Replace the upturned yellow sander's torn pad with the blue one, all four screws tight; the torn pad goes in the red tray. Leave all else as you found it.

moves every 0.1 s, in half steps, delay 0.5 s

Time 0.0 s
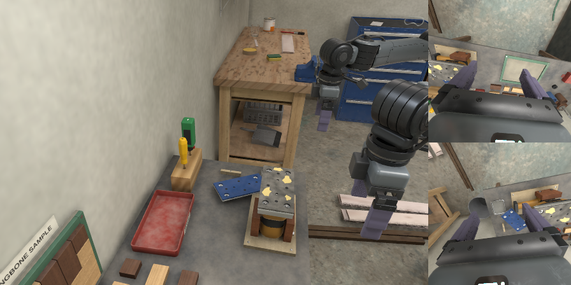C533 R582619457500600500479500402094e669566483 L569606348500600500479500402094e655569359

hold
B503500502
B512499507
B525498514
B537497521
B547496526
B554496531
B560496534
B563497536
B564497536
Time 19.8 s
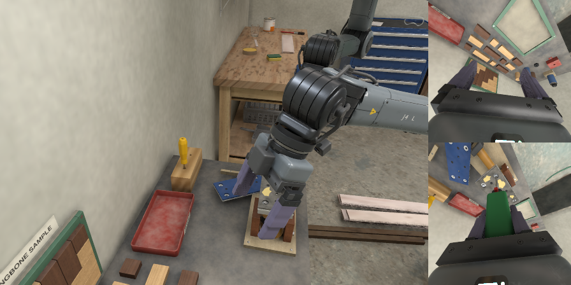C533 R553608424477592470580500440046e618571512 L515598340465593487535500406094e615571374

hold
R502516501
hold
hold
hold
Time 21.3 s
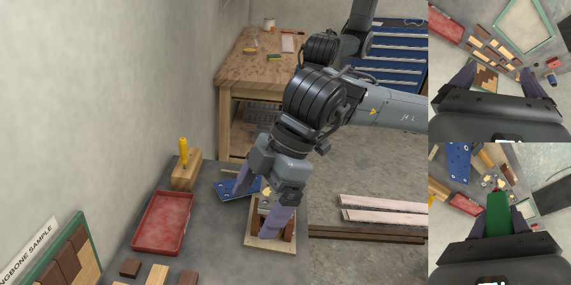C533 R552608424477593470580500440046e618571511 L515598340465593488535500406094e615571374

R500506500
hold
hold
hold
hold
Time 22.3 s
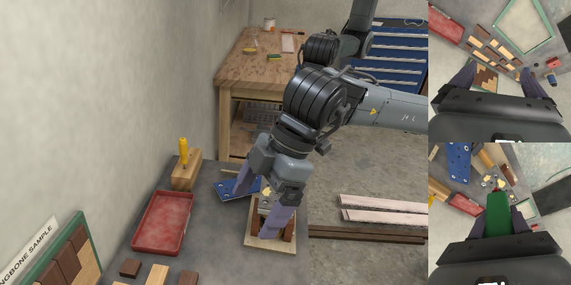C533 R552608423477593470580500440046e618571511 L515598340465593487535500406094e615571373

R500476496
R495474475
R490482454
R485490438
R484494431
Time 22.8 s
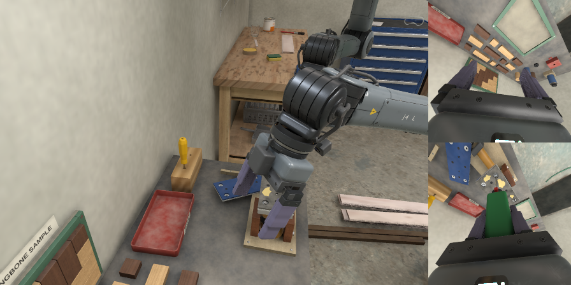C533 R552608423477593471580500440046e618571511 L515598340465593487535500406094e615571374

R484496426
R484496426
R484496426
R484496431
R490496443
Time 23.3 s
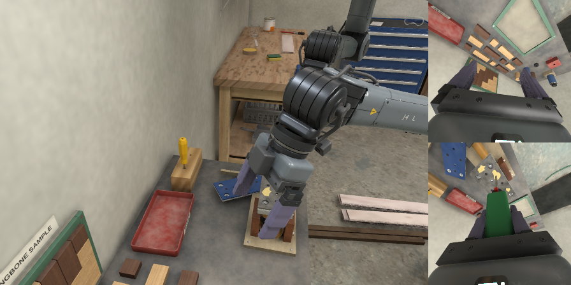C533 R550604415477593471580500440046e612571504 L515598340465593487535500406094e615571373

R492496460
R495498479
R498498495
hold
hold
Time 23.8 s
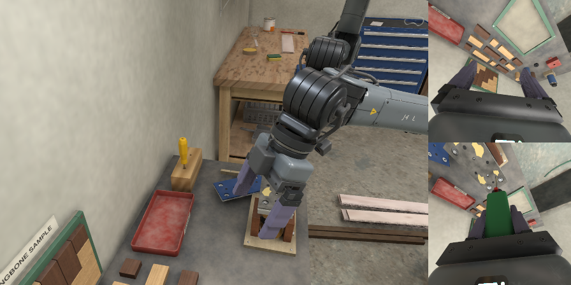C533 R546603393477593471580500440046e598569488 L515598340465593487535500406094e615571373

R500498500
hold
hold
R500512500
R498526499
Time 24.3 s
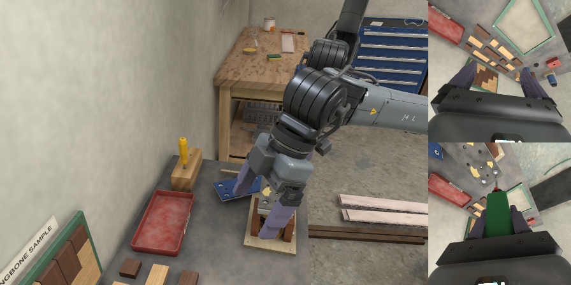C533 R545603389477593470580500440046e596568486 L515598340465593487535500406094e615571374

R500526500
R500520500
R501516503
R502514505
R505516507
R506522510
R506522510
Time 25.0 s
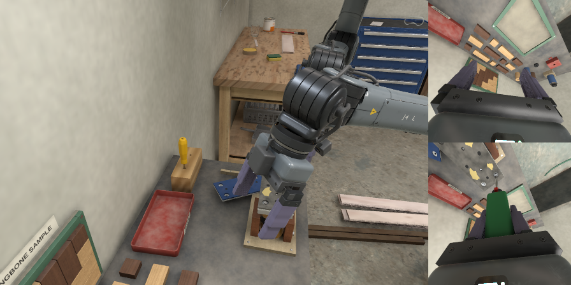C533 R545608389477593470580500440046e596568486 L515598340465593488535500406094e615571374

hold
hold
hold
hold
hold
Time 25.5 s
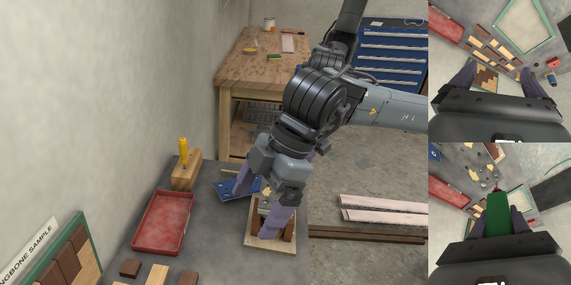C533 R545609390477592469580500440046e596569488 L515598340465593487535500406094e615571374

hold
hold
hold
R503524506
hold
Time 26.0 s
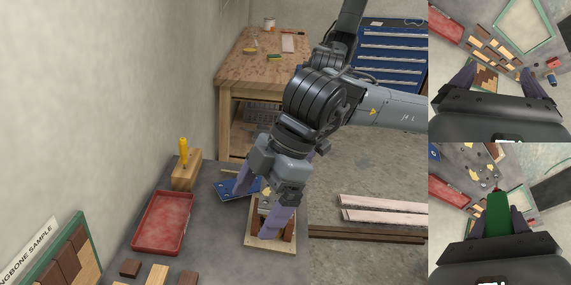C533 R545608390476592469580500440046e596569488 L515598340465593487535500406094e615571374

hold
hold
R503522506
hold
R503522506
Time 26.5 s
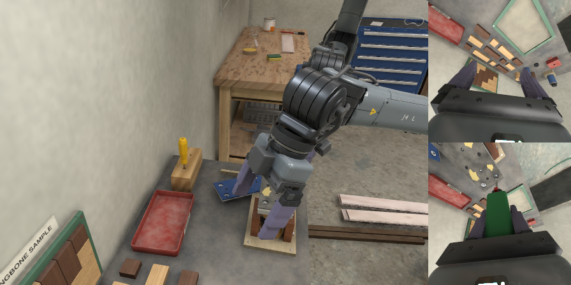C533 R545609390477592469580500440046e596569488 L515598340465593487535500406094e615571374

hold
R503522506
R502520505
hold
hold
